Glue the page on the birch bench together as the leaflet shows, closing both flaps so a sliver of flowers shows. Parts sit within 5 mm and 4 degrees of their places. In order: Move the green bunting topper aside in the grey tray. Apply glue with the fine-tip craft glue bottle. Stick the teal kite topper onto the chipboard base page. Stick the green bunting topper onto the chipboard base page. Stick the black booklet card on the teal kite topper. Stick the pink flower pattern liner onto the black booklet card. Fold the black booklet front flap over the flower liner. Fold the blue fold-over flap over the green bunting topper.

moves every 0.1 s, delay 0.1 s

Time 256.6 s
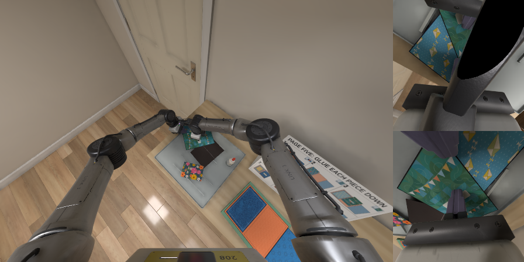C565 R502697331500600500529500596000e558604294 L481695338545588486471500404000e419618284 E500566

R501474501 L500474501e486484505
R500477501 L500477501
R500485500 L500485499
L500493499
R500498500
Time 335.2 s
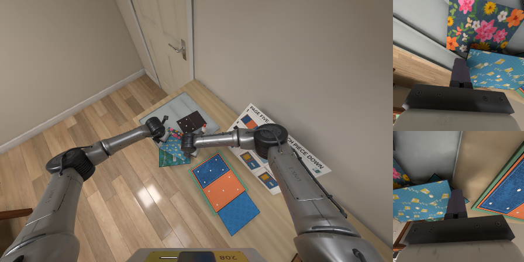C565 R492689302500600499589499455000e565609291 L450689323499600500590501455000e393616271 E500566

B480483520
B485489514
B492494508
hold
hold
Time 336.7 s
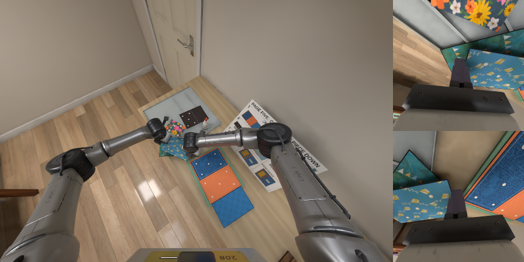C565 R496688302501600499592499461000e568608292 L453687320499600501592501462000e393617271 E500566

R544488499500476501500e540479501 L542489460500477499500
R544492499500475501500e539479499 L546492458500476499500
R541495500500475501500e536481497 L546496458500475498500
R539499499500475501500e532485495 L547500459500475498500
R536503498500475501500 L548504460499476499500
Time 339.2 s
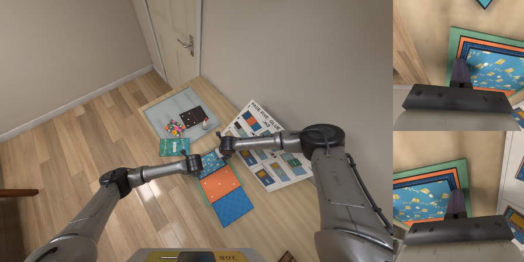C565 R539697302501600500589499546000e600599286 L498697279499600499589501546000e420643258 E500566

R498500499 L500500500
R500499500e500496502 L499498500
R501497500e500495502 L498497499
R500495499e501496501 L496494498
R495495496500500500536 L493492495
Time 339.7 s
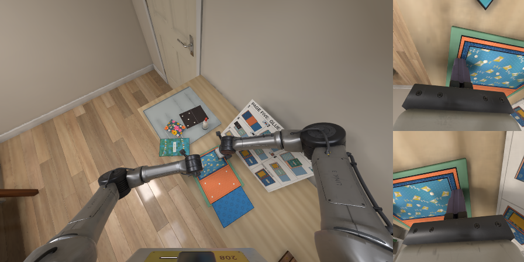C565 R539696302500600500589500546000e600598286 L497696279500600500589501546000e419643258 E500566

R487497491 L488491491
R480499487 L484490489
R476501484 L482489488
R475501483 L483489487
R476500483 L484489487
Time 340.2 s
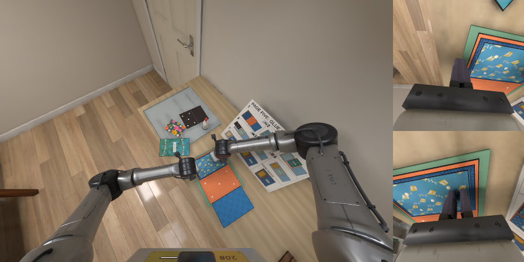C565 R530695296500600500589500546016e596600287 L490691274500600500589500546000e411641257 E500566

R477500484 L484490488
R479501486e483506504 L485490489
R482502488 L486492490500500500500
R489504492 L492495494
R495507496 L497498498
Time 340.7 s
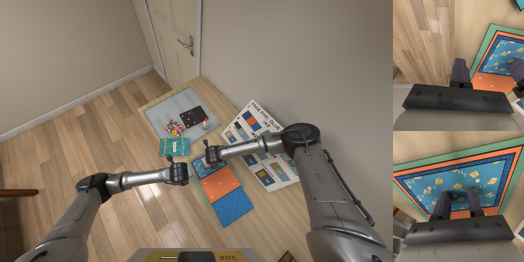C565 R520696288500600500589500546036e588604289 L482686268500600500589500546000e403639253 E500566

R500506500
R500504501 L500500500
hold
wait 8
L498500501
hold
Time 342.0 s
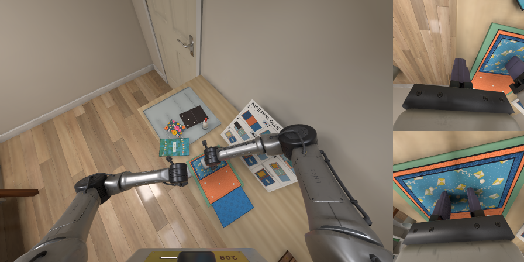C565 R519697288500600500589500546036e587605289 L482686268500600500589500546000e402639253 E500566

hold
hold
R500495500
R500487500
R500480500
R501480501
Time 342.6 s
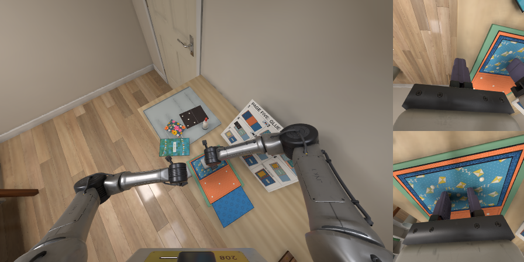C565 R519695288500600500589500546036e587604289 L482686268500600500589500546000e401638253 E500566

R501488500
R500496500
hold
hold
hold
hold
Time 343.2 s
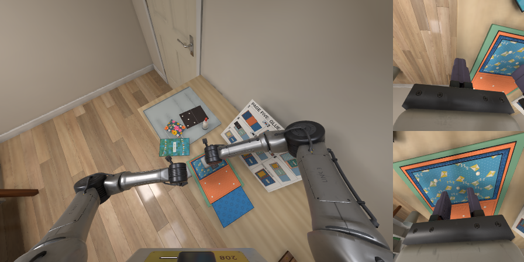C565 R519690288500600500589500546036e589601290 L482686268500600500589500546000e401638253 E500566

R498498502500497500494 L496498504500502500500e496499498
R494495505500492500500 L490496510500503500500
R488491511500485500500e486487510 L479493520500506500500
R483490516500478500500e480484512 L470492528500508500500
R480490519500473500500e477484512 L464492534500510500500
R480492519500471500500e477487510 L463495535500511500500
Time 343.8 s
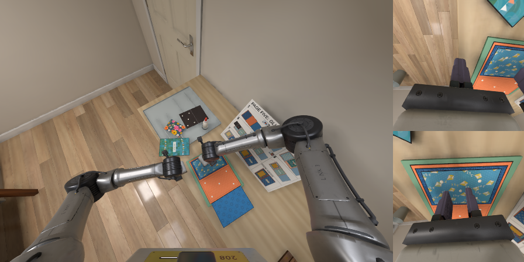C565 R515686292500600500578500563030e584597293 L474683275500600500592500539000e395634255 E500566

R480495519500471500500e476489509 L462499535500512500500
R480498519500472500500 L463502536500511500500
R479503519500471500500 L462506537500511500500
R479507519500471500500 L463510536500511500500
R481510518500472500500 L464513533500511500500
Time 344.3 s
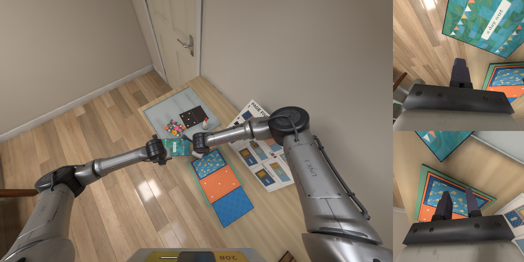C565 R504685302500600500536500593030e571592297 L455683294500600500598500520000e384622257 E500566

R482511516500475500500 L467513530500510500500
R487509512500481500500 L475511523500507500500
R491506508500488500500e486501500 L485508515501504500500
R497503504501494500500e494500500 L494505507501502500500
Re498499500
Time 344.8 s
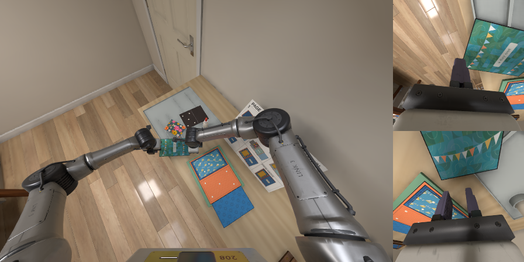C565 R496689309500600500498500600030e561595297 L440689308500600500600500505000e381617258 E500566

R501500500500500500500 L500500500
R500500500
L500501500
R500505500 L500505499
R500510500 L500509499
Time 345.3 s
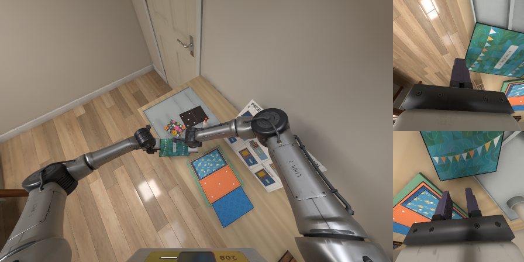C565 R496690310500600500496500600030e560595297 L440690309500600500600500504000e381617258 E500566

R500515500 L500515499
R499517499 L500517500
R499515499 L501515500
R497509500 L503509500
R496504500 L504504500
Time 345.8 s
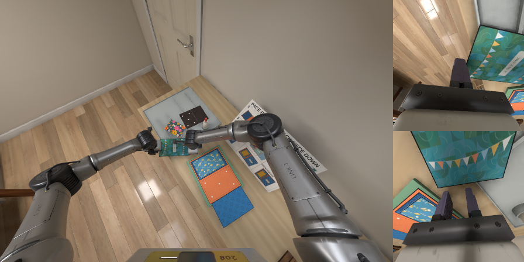C565 R496697309500600500496500600030e558600296 L440697308500600500600500504000e383620258 E500566

R495501500 L505501500
R496500500 L504500500
hold
hold
R498499500 L503499500
R498496500 L503496500
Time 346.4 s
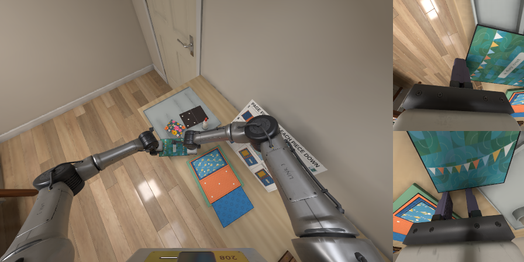C565 R494698310501600500496500600030e557601295 L441698308499600500600501504000e384621259 E500566

R498491500 L503491500
R497484500 L502484500
R497479500e503484506 L502479501
R497481500 L502481501
R498486500 L503487501
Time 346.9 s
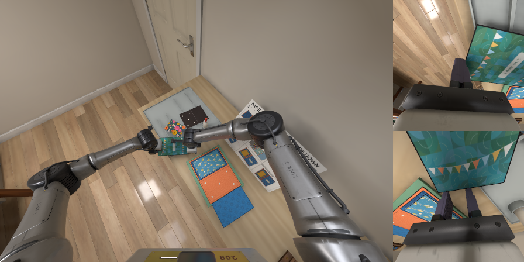C565 R494691310501600500496500600030e558597297 L441691308499600500600501504000e382619259 E500566

R498493499 L503493499
hold
hold
hold
R497497492500502501500 L502497497500503499500
R497494482500506501500 L503494494500506499500
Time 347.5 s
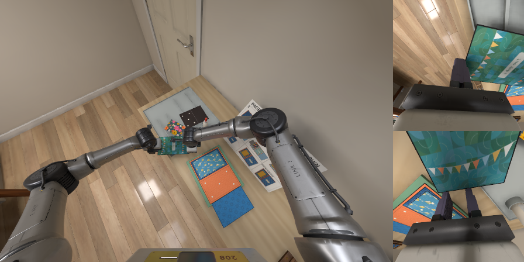C565 R494689310501600500496500600030e559594297 L441689308499600500600501504000e381617259 E500566

R497490466500511501500 L504490487500511499500
R497488453500516501500e506496501 L505488482500516499500
R495488444499519501500e502500500 L506489478500519499500
R494490441499520501500e499507498 L507491477500520499500
R493494440500520501500e496514496 L509495476499521499500
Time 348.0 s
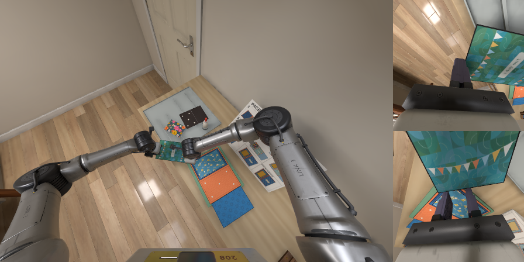C565 R494685292501600500518499598030e561593298 L442684302499600500599501483000e378614257 E500566

R491498440500521501500e492521493 L510498475499522499500
R490503440500521501500e488528490 L511503474500522499500
R489507441500521501500e486534486 L512507473500521499500
R488511443500520501500e484538482 L514512472499520499500
R488512448500519501500e484537480 L514513474499519499500
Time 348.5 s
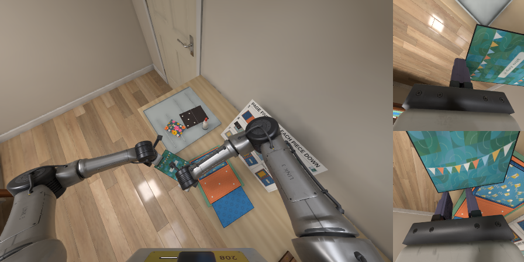C565 R490684261501600500552499585030e557605294 L446684289499600501585501448000e376614255 E500566

R490511462500514501500e487529483 L511512480500515499500
R493508477500509501500e492519488 L508508486500509499500
R496504490 L505504492499504499500
L503501496499502499500
hold
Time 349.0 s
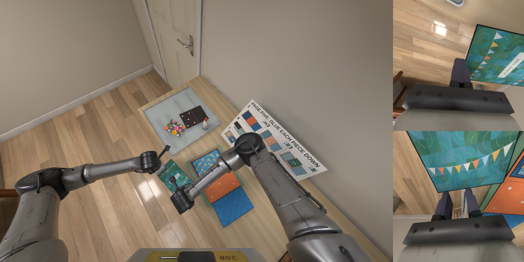C565 R487689243501600500570500572030e551618286 L449689281499600500572501431000e377616255 E500566

hold
B500501499
B501501495
R498499501 B502501489
B503502482
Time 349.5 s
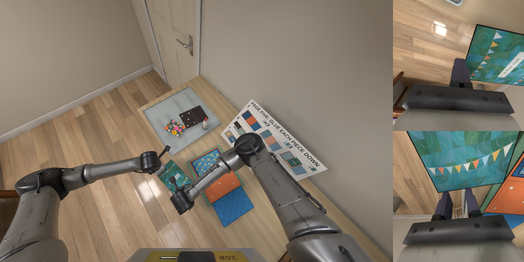C565 R487689243501600499570500572030e551618286 L449689281499600500572501430000e377616254 E500566

L503500499 B503503476
B504504470
B506504464
B507505458
B507507453
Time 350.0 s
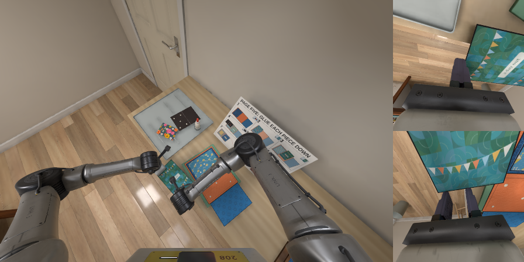C565 R487689243501600500570500572030e550618287 L449689281499600500572500430000e376616252 E500566

B508508448
B509509443
B510511439
B511513434
B511515430
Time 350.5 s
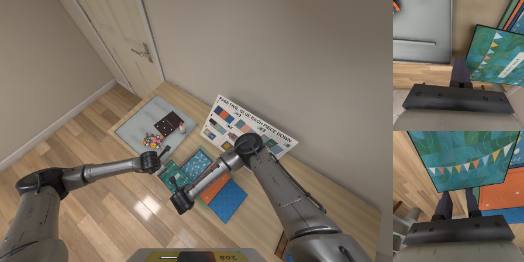C565 R487689243501600500570500572030e550618287 L450689281500600500572500430000e376616251 E500566

B511516426
B511518422
B510520420
B510521417
B510523415
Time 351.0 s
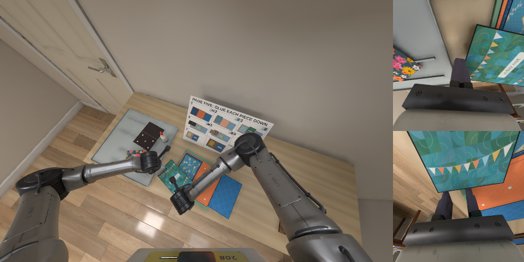C565 R487689243501600500570500572030e550618287 L450689281499600500572500430000e377616251 E500566

B508525413
B506526412
B505526411
B504527411
B502528411
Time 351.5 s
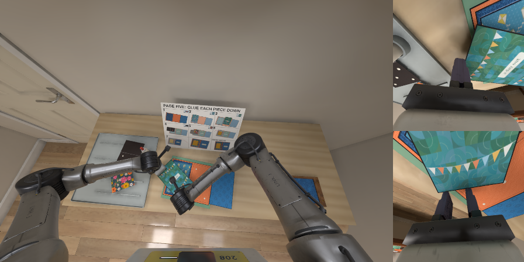C565 R487689243501600500570500572030e550618288 L450689281499600500572500430000e377616251 E500566

B500528410
B498527412
B496525413
B495524415
B494523416
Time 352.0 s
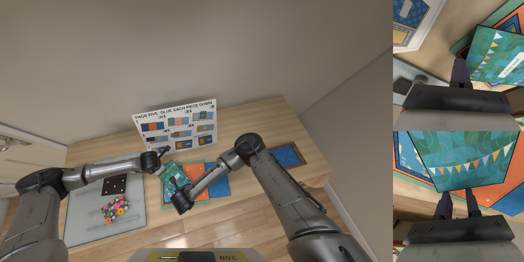C565 R487689243501600500570500572030e550618288 L449689281499600500572500430000e377616251 E500566

B493522419
B492520422
B491518426
B491516429
B491515433
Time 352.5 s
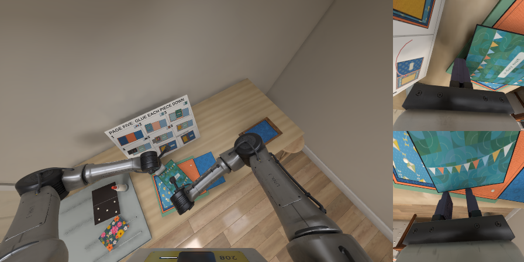C565 R487689243501600500570500572030e550618288 L450689281500600500572500430000e377616252 E500566

B491513437
B492511442
B493509447
B493508452
B493506457
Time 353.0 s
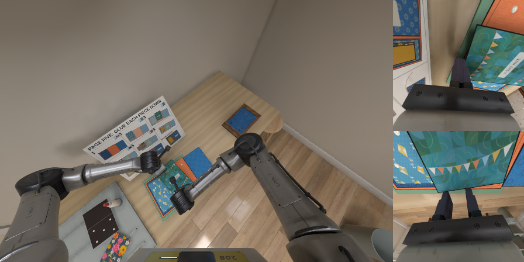C565 R487689243501600500570500572030e550618287 L450689281499600500572500430000e377616253 E500566

B494505463
B496504469
B497503475
B497502481
B498502487
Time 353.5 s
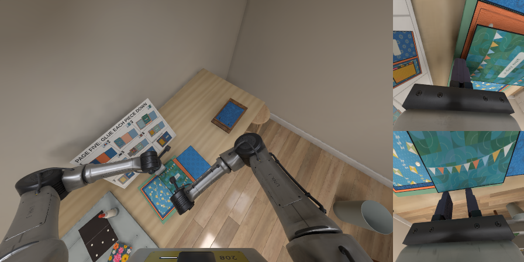C565 R487689243501600500570500572030e551618287 L449689281499600500572501430000e377616254 E500566

B499501493
hold
hold
hold
hold
